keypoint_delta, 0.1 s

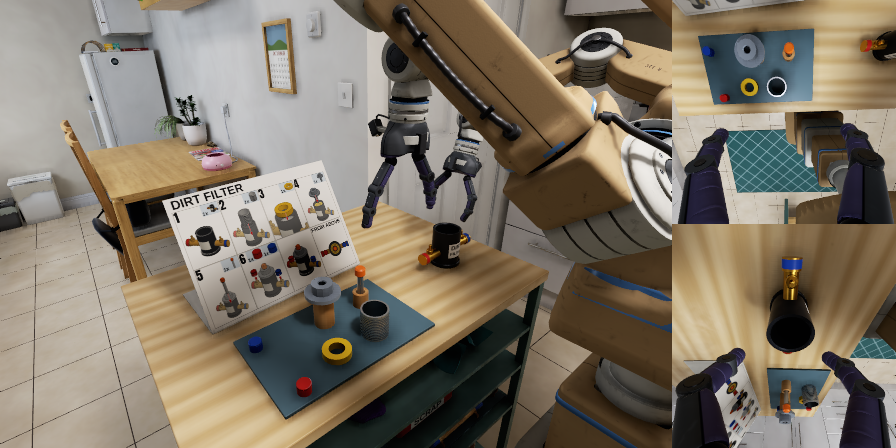R 270 393 895, -28 94 -21, 59 -1 -81, 90, tips 0 -54 146, 0 53 147. L 99 252 586, -4 100 1, 81 2 58, 126, tips 0 75 146, 0 -74 147. Base. Camera 1362, -2 43 90, 100 4 0

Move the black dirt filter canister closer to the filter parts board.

R501507498497499505502499497t500500500i500500500 L500500500 B500500500
